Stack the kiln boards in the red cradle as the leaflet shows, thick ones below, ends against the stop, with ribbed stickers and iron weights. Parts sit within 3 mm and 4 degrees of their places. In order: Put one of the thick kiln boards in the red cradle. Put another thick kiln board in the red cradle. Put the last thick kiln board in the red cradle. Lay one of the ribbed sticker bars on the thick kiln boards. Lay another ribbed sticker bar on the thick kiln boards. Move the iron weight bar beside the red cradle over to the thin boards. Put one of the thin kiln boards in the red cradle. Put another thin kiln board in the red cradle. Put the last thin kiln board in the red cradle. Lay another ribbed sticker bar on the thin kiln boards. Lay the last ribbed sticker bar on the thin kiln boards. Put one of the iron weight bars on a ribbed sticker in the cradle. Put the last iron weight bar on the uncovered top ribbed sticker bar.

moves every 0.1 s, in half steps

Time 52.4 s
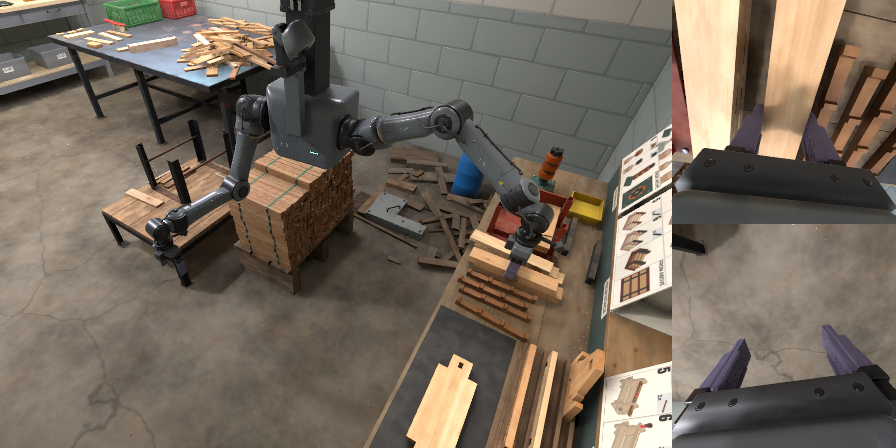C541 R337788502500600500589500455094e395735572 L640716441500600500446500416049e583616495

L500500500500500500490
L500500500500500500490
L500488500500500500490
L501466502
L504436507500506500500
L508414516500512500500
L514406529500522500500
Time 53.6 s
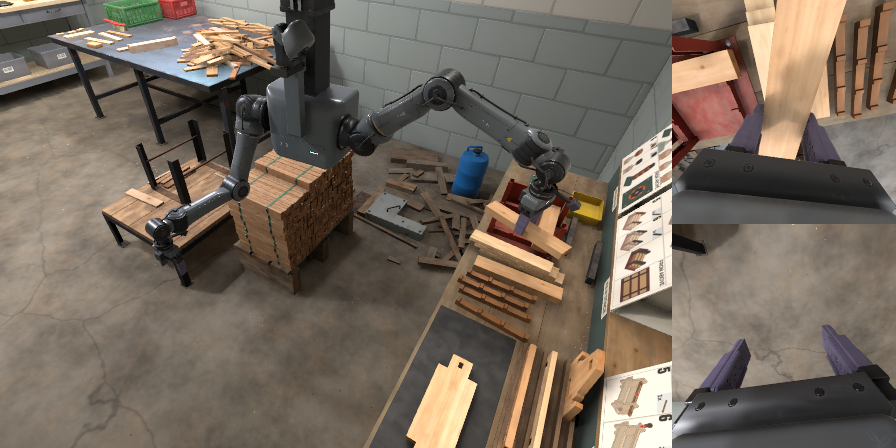C541 R337788502500600500589500455094e395735572 L647685459500600499415500448049e577599508

L530482578502554499500
L530490578500554500500
L528496579500554500500e504496514
L531498580500552500500e506500510
L531500580500552500500
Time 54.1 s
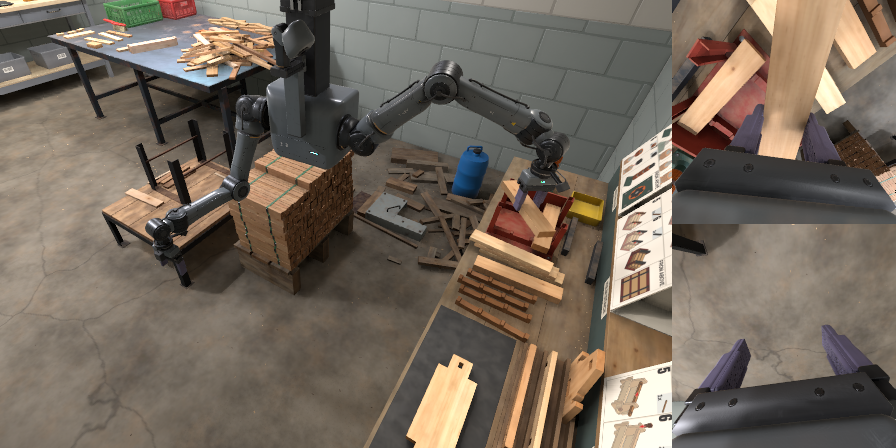C541 R337788502500600500589500455094e395735572 L655682481500600500400500497049e577596513

L530502578501554502500
L528506579501554502500
L528510579500554500500
L525516567500546500500
L518520548500532500500
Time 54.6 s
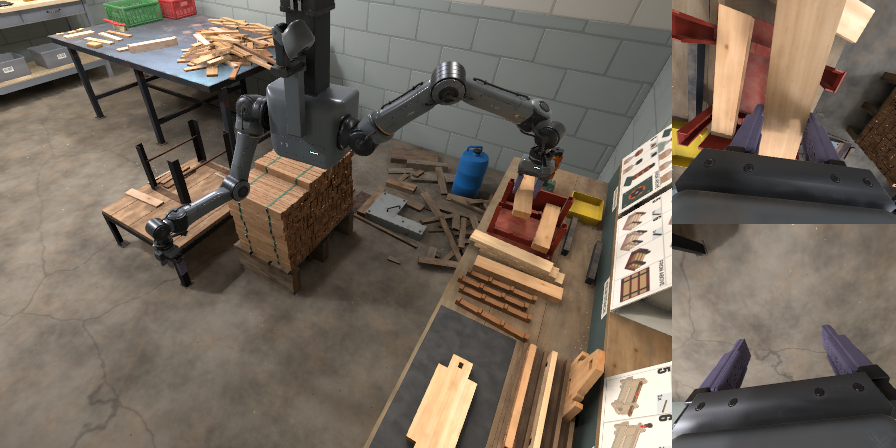C541 R337788502500600500589500455094e395735572 L663685502500600500411500546049e583599517

L513516528500520500500
L505506511
hold
hold
L498530501
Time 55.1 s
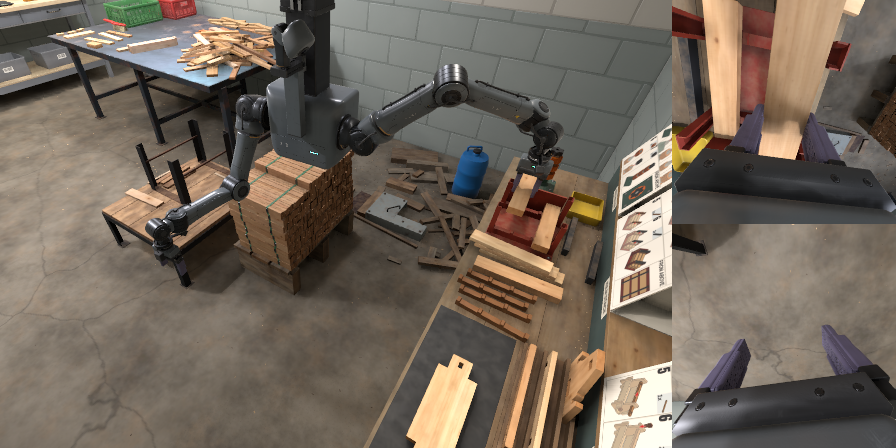C541 R337788502500600500589500455094e395735572 L664687506500600500415500553049e584600517

L497562502
L493584507
L492590510
L492582510
L492566510
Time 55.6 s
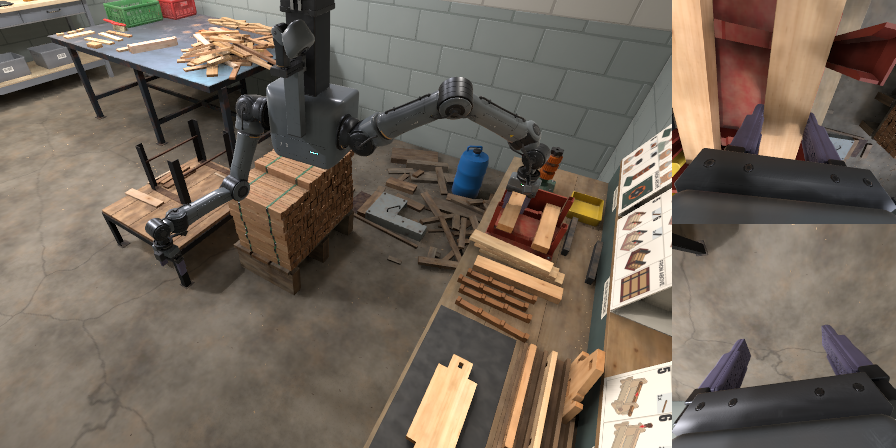C541 R337788502500600500589500455094e395735572 L662709507499600500415500553049e589608511

L496542509
L501522506
L504508502
hold
hold
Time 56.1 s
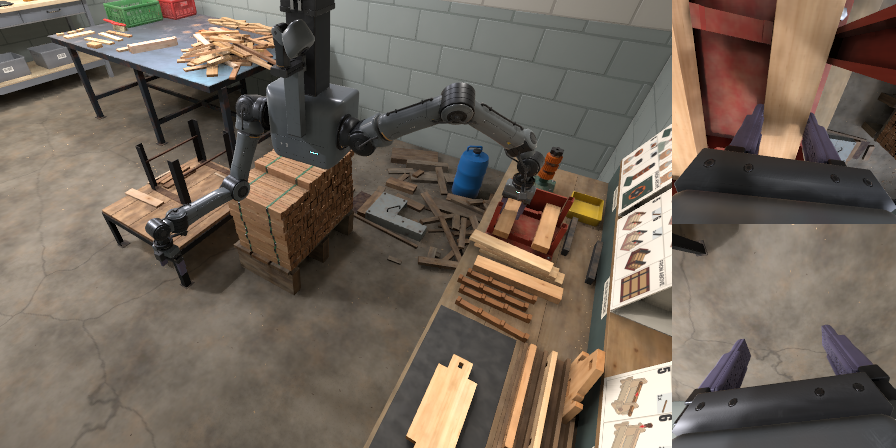C541 R337788502500600500589500455094e395734572 L662715509500600500415500553049e590611510

hold
L498502501500502500514
L498502501500502500513
L498502501500500500500
hold
hold
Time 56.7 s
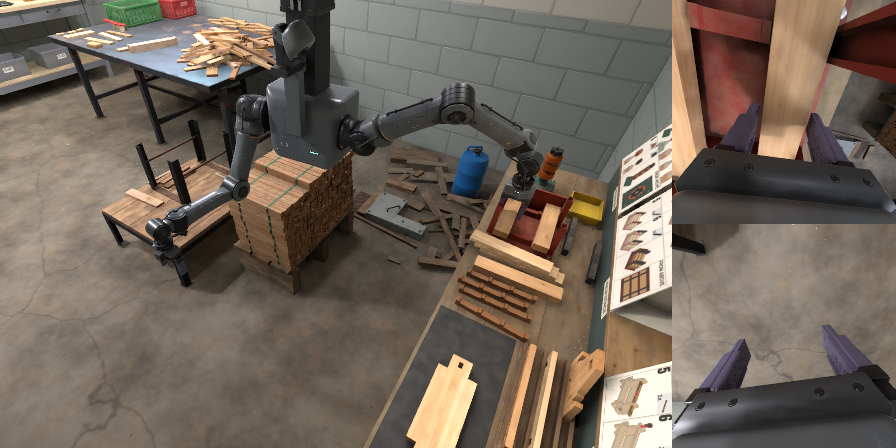C541 R337788502500600500589500455094e395735572 L662715509500600500415500553062e590611510

hold
L502486499
L500462500
L501438490500494500500
L501422471500482500500
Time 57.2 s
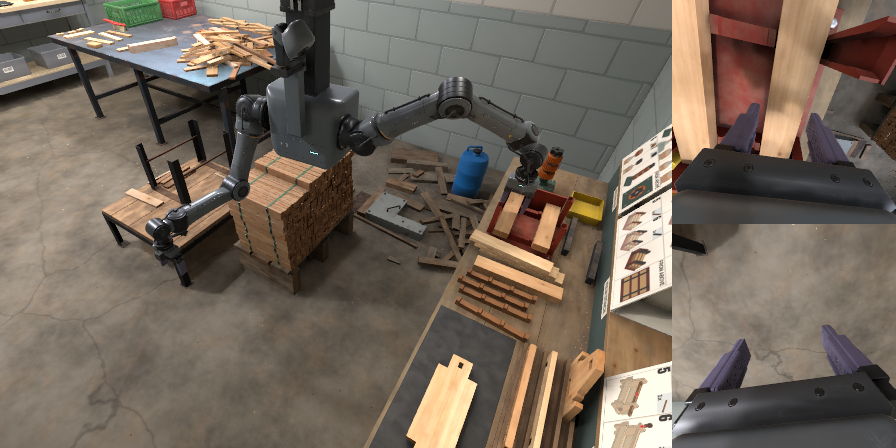C541 R337788502500600500589500455094e395735572 L662705507500600500414500550062e588607511

L501426445500466500500
L502446421500452500500
L502468409500444500500
L501480407500442500500
L500490406500442500500
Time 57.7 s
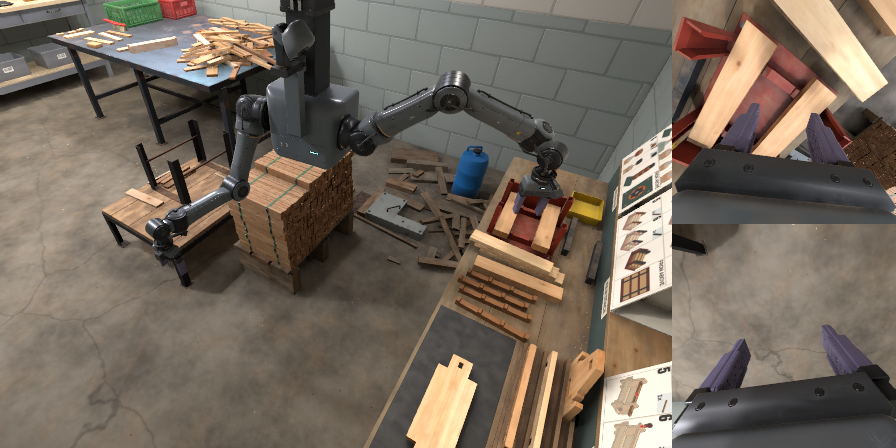C541 R337788502500600500589500455094e395735572 L662694485500600500400500504062e585603512

L502496405500442500500
L502498405500442500500
L500498406499440498500
L501500407499440498500
L503500406500442500500
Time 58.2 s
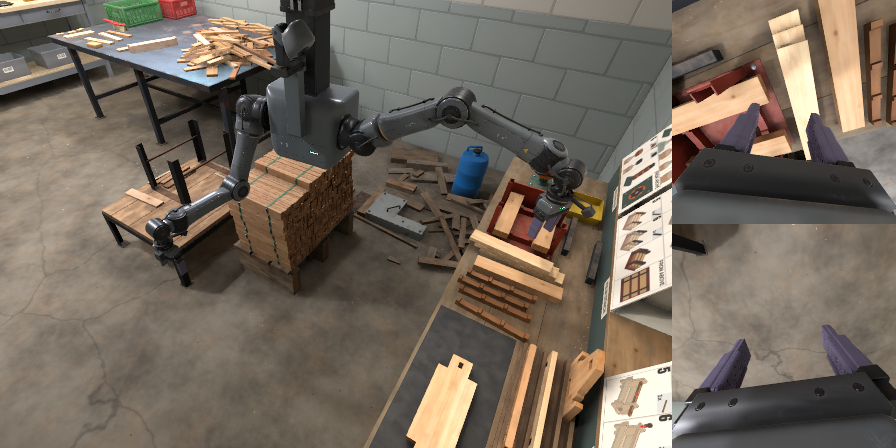C541 R337788502500600500589500455094e395735572 L663693459500600500413500450062e588612506

L502502405500442500500
L502500405499442498500
L500500417499450498500
L499502439500462500500
L502502466500478500500
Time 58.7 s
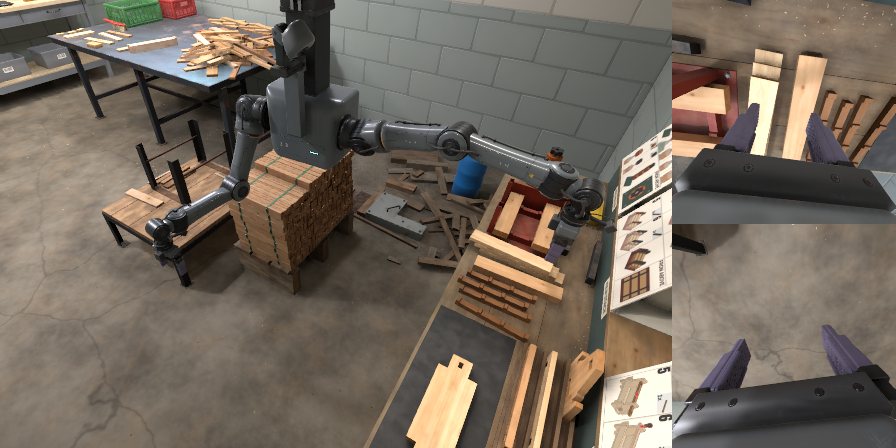C541 R337788502500600500589500455094e395735572 L663694438500600501444500417062e591632494

L503500486499492498500
hold
L500500500
hold
L500500500500500500500
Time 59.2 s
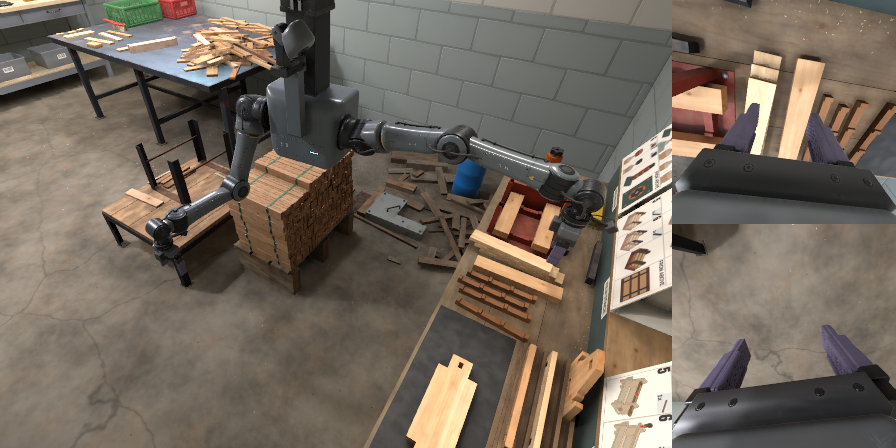C541 R337788502500600500589500455094e395735572 L663693437500600500445500416062e592634493

B504500500
B514499500
B524498500
B525497500
B516498500
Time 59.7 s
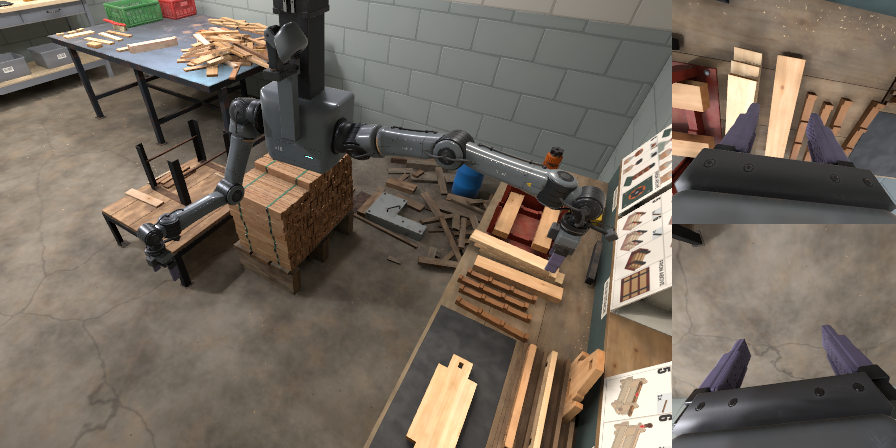C541 R332787492500600499589500455094e391735565 L657693428500600500445500416062e587635486

hold
hold
hold
hold
hold
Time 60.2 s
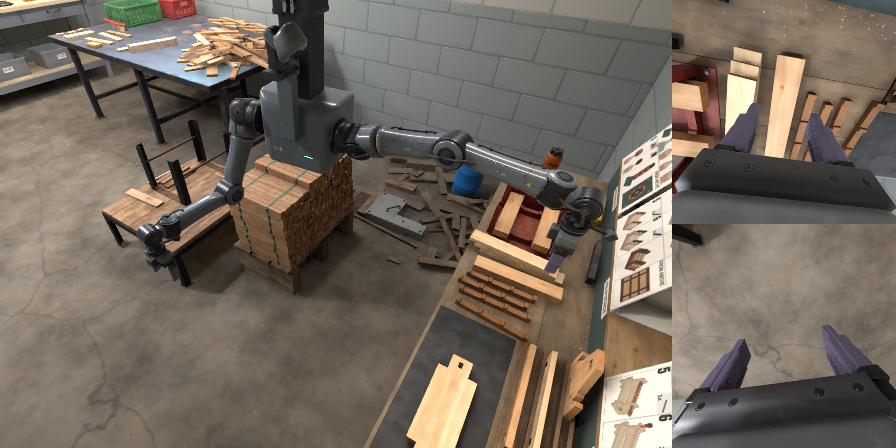C541 R332788494500600500589500455094e390735564 L658693429500600500446500416062e587635485

hold
hold
hold
hold
L479516508
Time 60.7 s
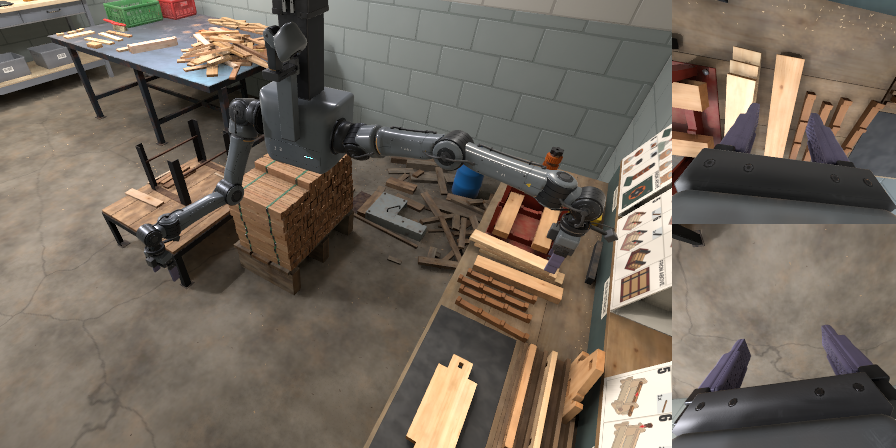C541 R332788494500600500589500455094e390735564 L658694429501600500446500416062e587635485

L460530523500498500500
L450548534
L447568536500498500500
L456580528
L475582516501498502500e513512509
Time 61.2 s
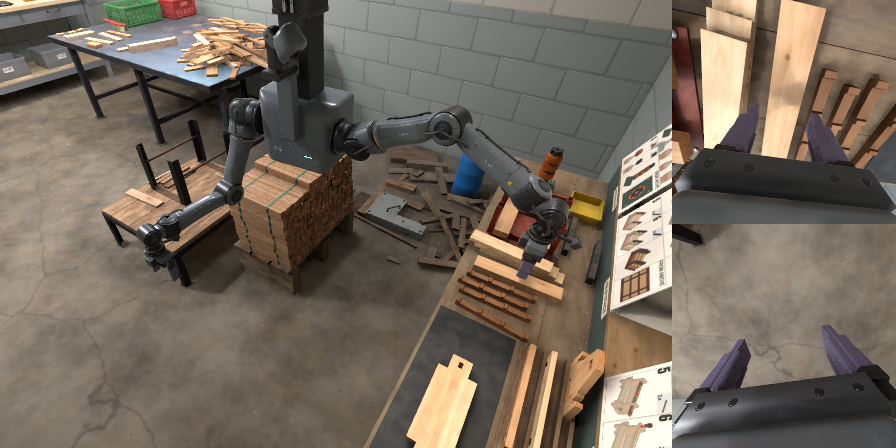C541 R332788494500600500589500455094e390735564 L645711437501600500447500415062e582618490

L488574507
L497558502
L500534500
hold
hold
hold
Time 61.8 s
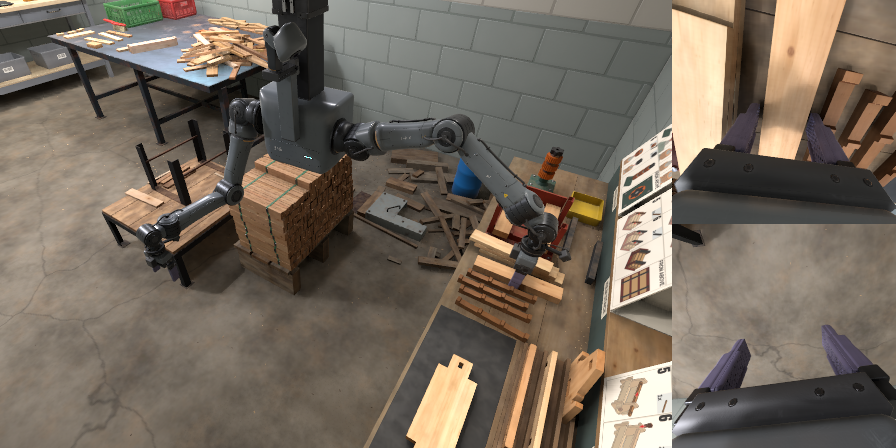C541 R332788494500600500589500455094e390735564 L644721437500600500447500415062e585624490

hold
L500500500500500500460
L500500500500500500460
L500500500500500500460
hold
L500500500500500500460
L500500500500500500490
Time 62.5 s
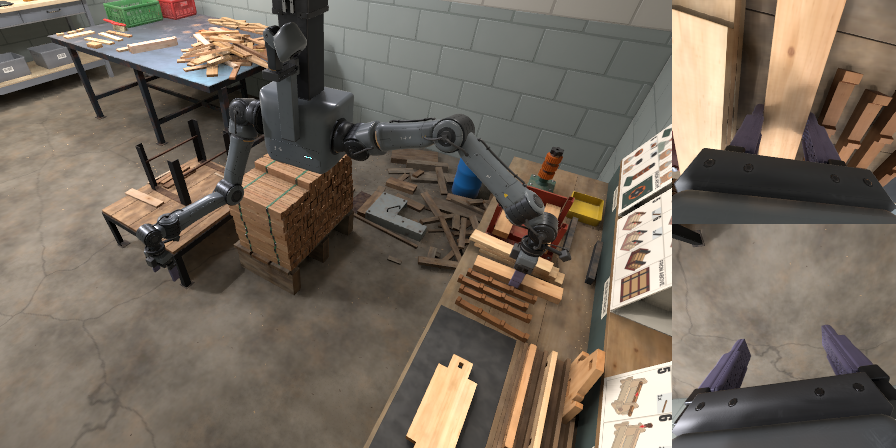C541 R332788494500600500589500455094e390735564 L644721437500600500447500415049e585624490

L500492500500500500490
L500470500500500500490
L502442499
L506414506500506500500
L510398515500512500500
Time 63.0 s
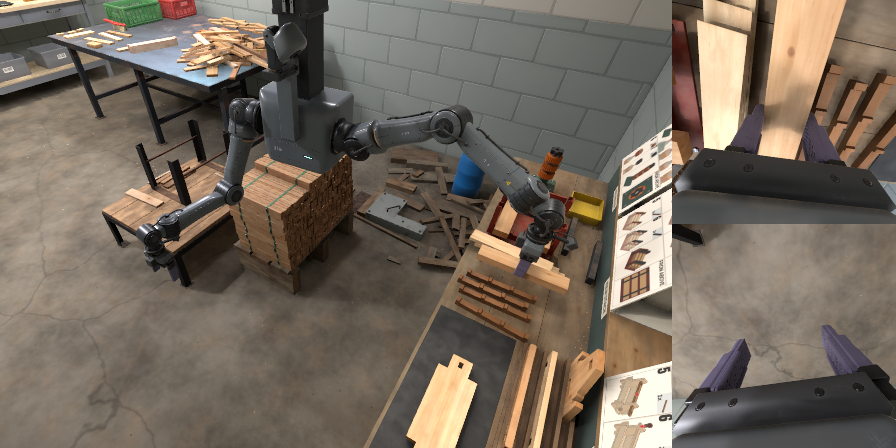C541 R332788494500600500589500455094e390735564 L645707438500600500445500417049e583618491

L515398528500522500500
L520406544500532500500
L527420558500542500500
L535434570500550500500
L538452575501556502500
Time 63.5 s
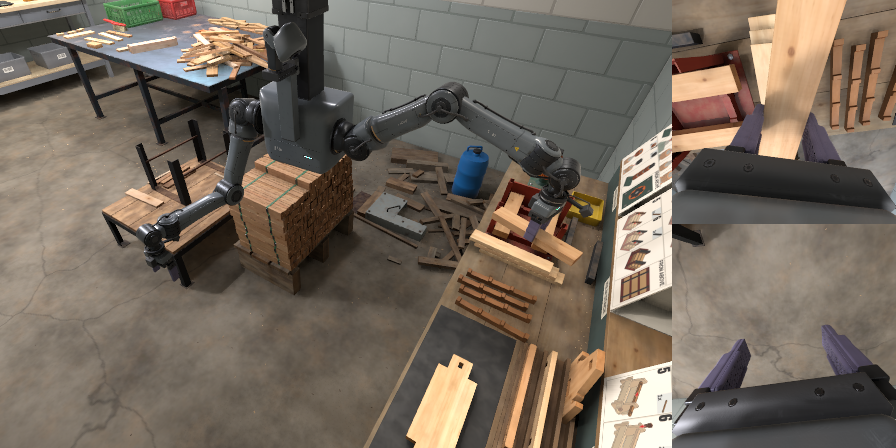C541 R332788494500600500589500455094e390735564 L652685453500600500418500443049e579606500

L539468577500558500500
L540482579500558500500
L540490579500556500500
L540498579502556499500
L540500579502558499500
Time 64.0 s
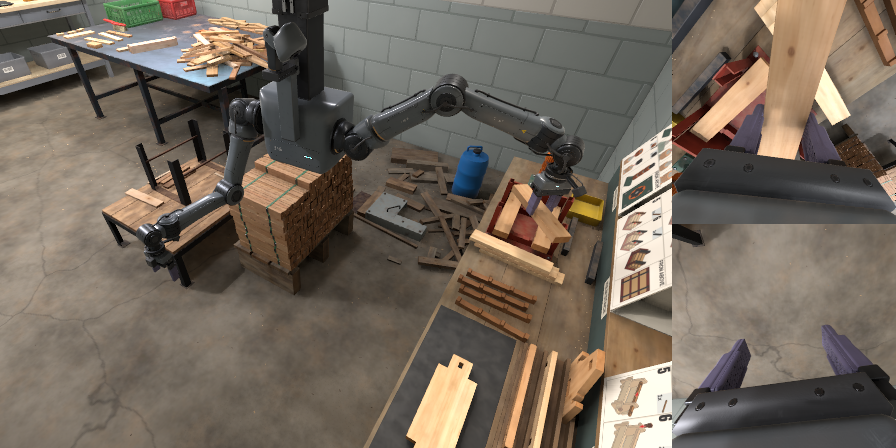C541 R332788494500600500589500455094e390735564 L663682475500600500400500496049e582603508

L539502577500558500500
L539504577500556500500
L540508579500556500500
L537514574501554502500
L527520554501540502500
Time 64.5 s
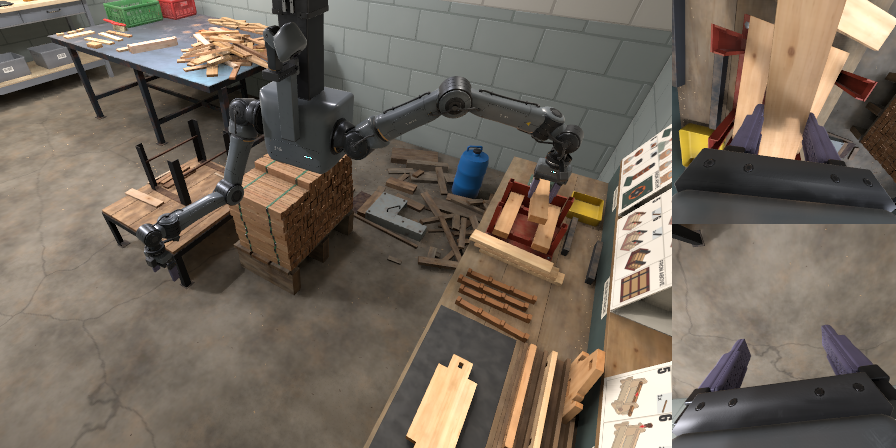C541 R332788494500600500589500455094e390735564 L673685496499600500411499547049e589608516

L516518533502524499500
L507510515501512497500
L502502503
L502498499500500500500
hold
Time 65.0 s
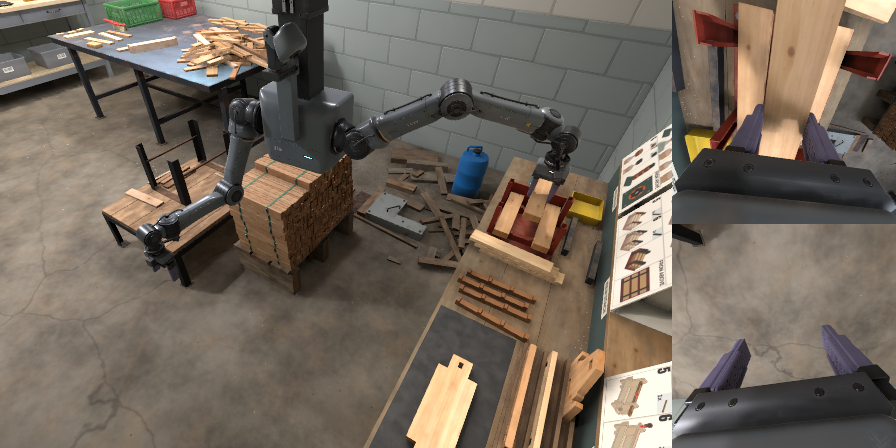C541 R332788494500600500589500455094e390735564 L675687498500600501415500553049e591610517

hold
L500528500
L500560500
L501584502
L502590503
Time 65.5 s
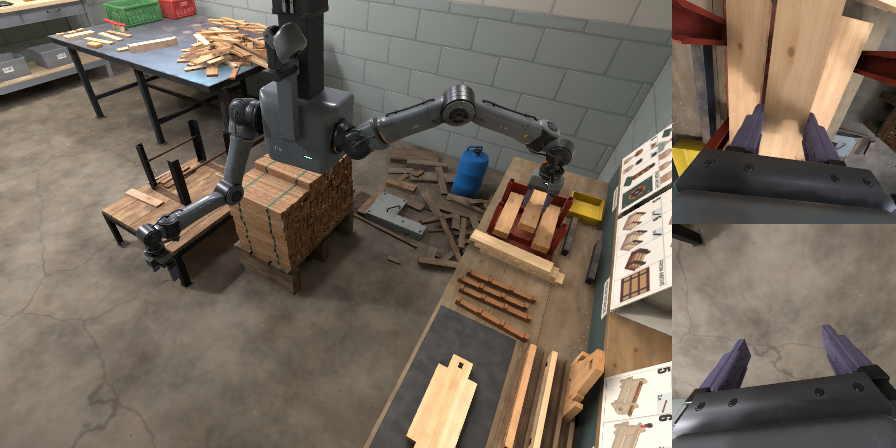C541 R332788494500600500589500455094e390735564 L675701499500600501415500553049e593614515

L502584503
L502566503
L503542505
L505524504
L504508502
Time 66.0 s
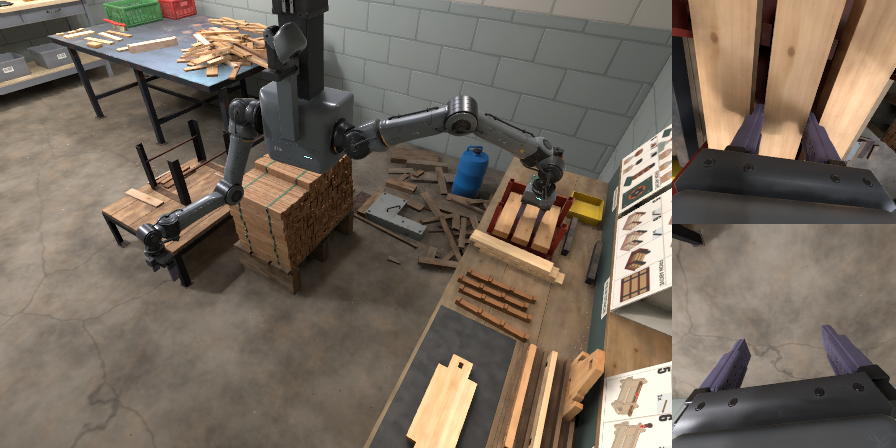C541 R332788494500600500589500455094e390735564 L676714500500600500415500553049e596621513

hold
hold
hold
L500500500500500500514
L500500500500500500504
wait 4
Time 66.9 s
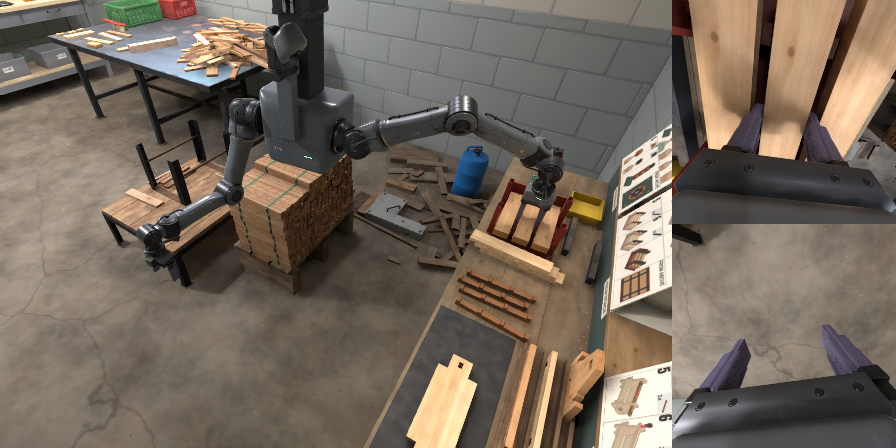C541 R332788494500600500589500455094e390735564 L676714500500600500415500553053e596622513

hold
hold
L500488500
L500464500
L499436498500498500500
L496414490500494500500
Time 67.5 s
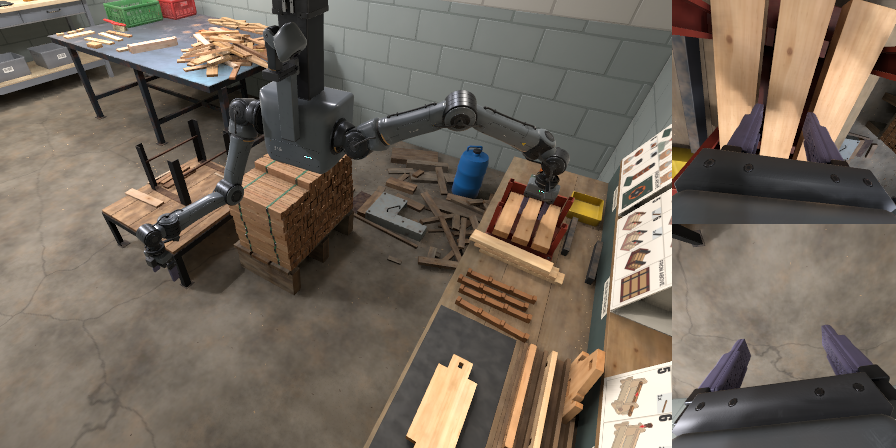C541 R332788494500600500589500455094e390735564 L675704499500600500415500552053e595618514

L484422467500482500500
L467452436500462500500
L453482414499448503500
L450496406498444501500
L452500405500444500476
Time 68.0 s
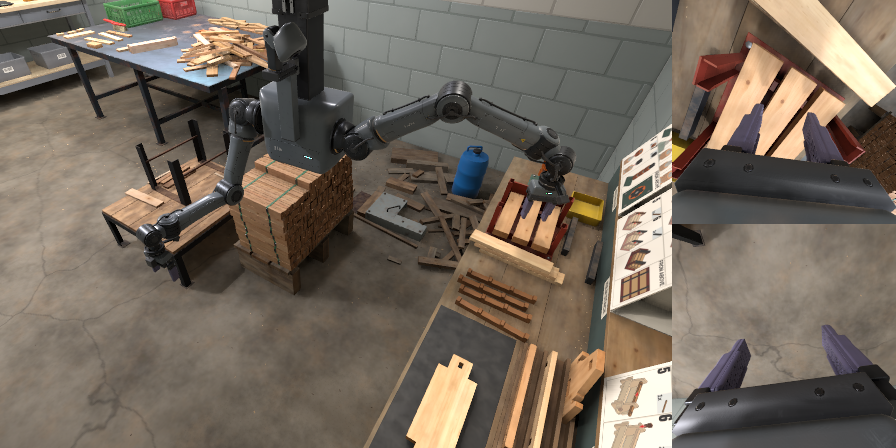C541 R332788494500600500589500455094e390735564 L665695480500600500401500514053e587609509

L450500406500444500500
L450500406500444500500
L452500405500442500500
L452500405500442500500
L452500408500444500500
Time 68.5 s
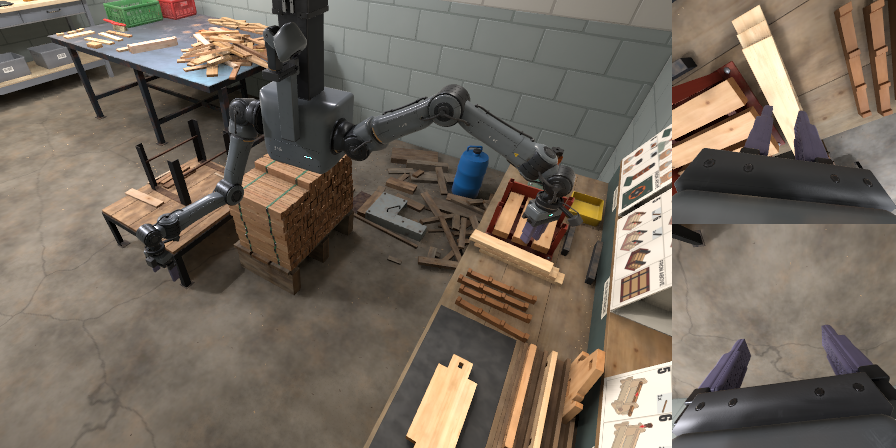C541 R332788494500600500589500455094e390735564 L652695453500600500408500460029e581608500

L452502408500444500500
L450506406500444500500
L452514408499444498500
L455528413499446498500
L465540430498458501500
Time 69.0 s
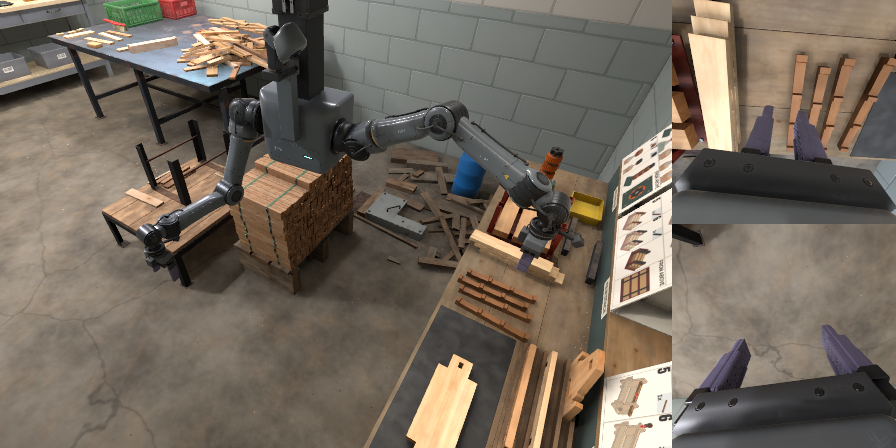C541 R332788494500600500589500455094e390735564 L639700429500600500440500420029e578614489

L479542459498476501500
L492532484500490500500
L498514497
hold
hold
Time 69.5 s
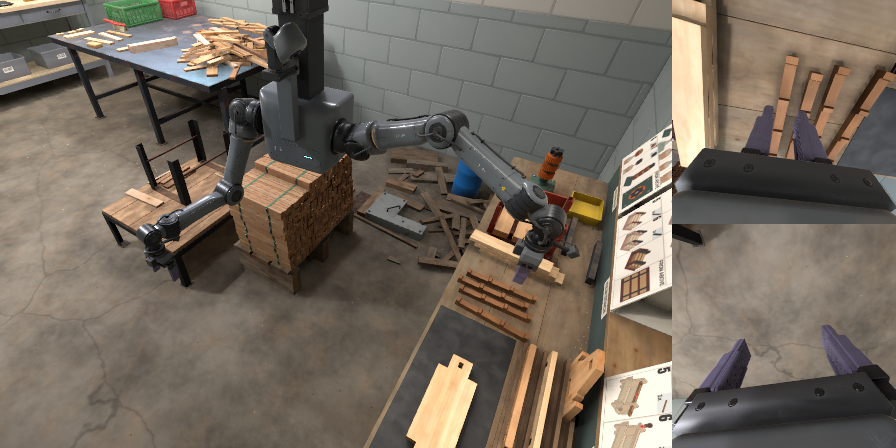C541 R332788494500600500589500455094e390735564 L637705425500600500447500415029e578618485

L502500499
hold
hold
L480516513
L461534524
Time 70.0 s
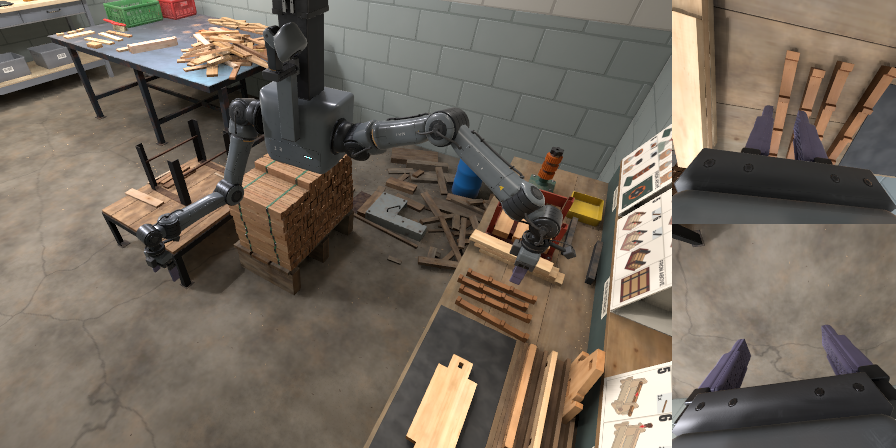C541 R332788494500600500589500455094e390735564 L634708427500600500446500416029e578617486

L463554523
L476566515
L488560507
L497544502
L500524500
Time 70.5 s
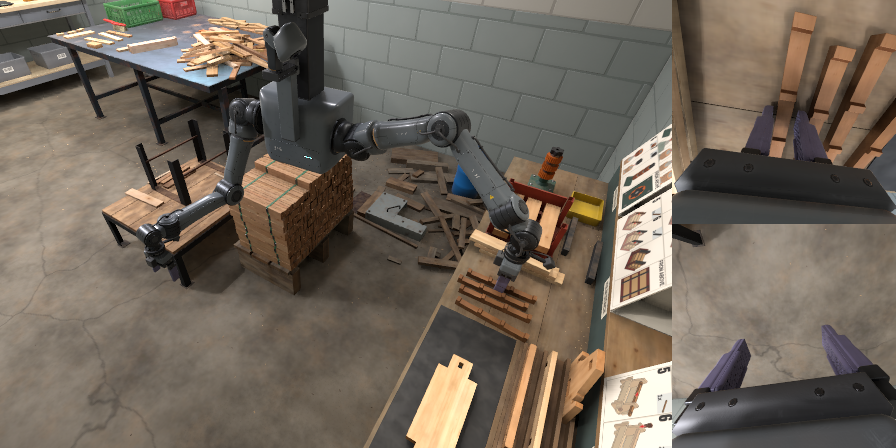C541 R332788494500600500589500455094e390735564 L630722430500600500446500416029e580619487

hold
hold
L503500501500500500471
hold
L500500500
hold
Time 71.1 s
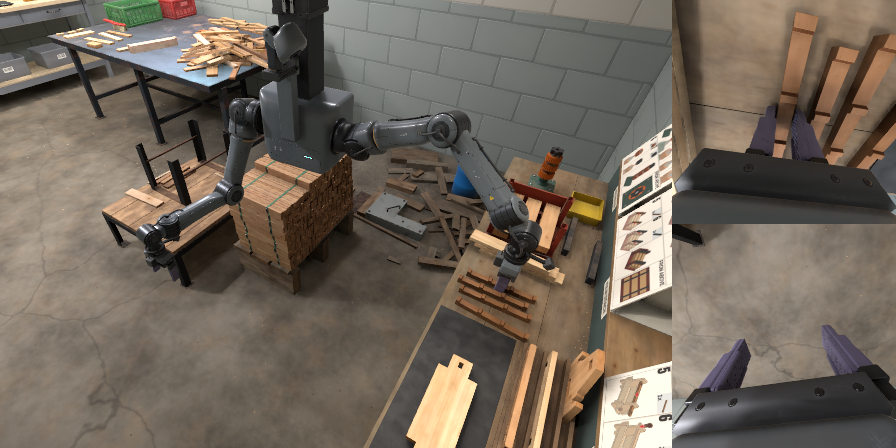C541 R332788494500600500589500455094e390735564 L630722430500600500446500416018e580619487

hold
hold
L500496500
L500474500
L501450502
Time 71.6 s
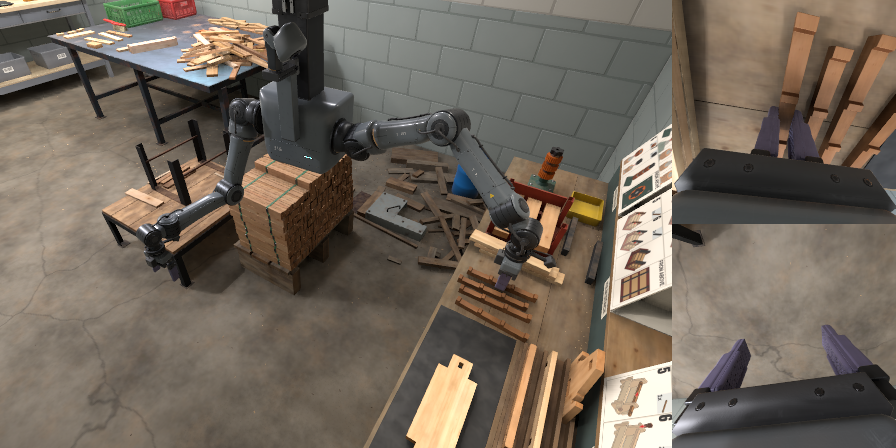C541 R332788494500600500589500455094e390735564 L630719430500600500446500416017e580618487

L505426508
L513412520
L525412536
L536422553
L544438567
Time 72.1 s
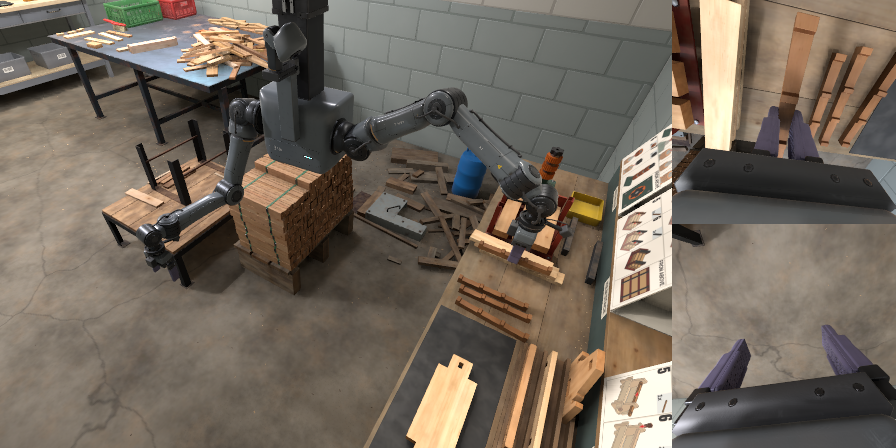C541 R332788494500600500589500455094e390735564 L636697439500600500446500416017e577607495

L547450575
L550462580
L554472582
L555482584
L556486585
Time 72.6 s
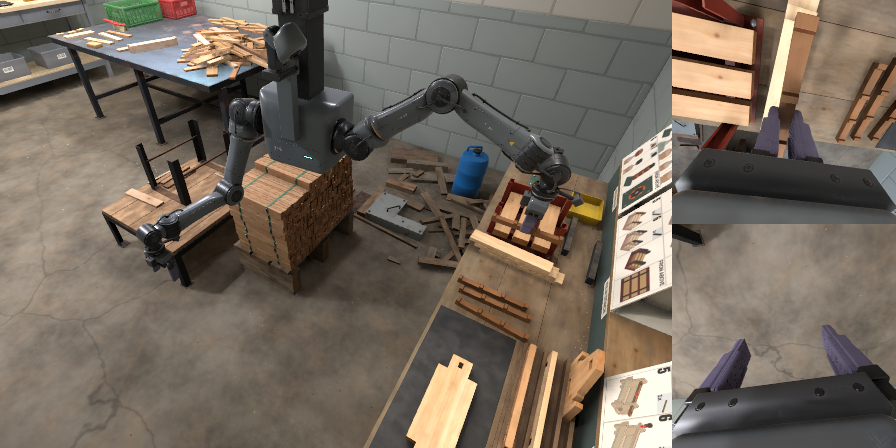C541 R332788494500600500589500455094e390735564 L651688462500600500446500416017e579602506

L556492585
L556496585
L556498585
L556498585
L557500587
